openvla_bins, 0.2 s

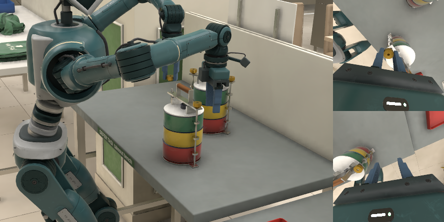R 135 -17 1505, -3 94 35, 26 34 -90, 50. L 13 -117 1736, -3 94 35, 95 14 -29, 26. Base. Camera 1584, 3 -94 -35

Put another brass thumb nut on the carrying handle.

128 128 128 128 128 128 115 131 139 125 129 121 126 0 128 128 128
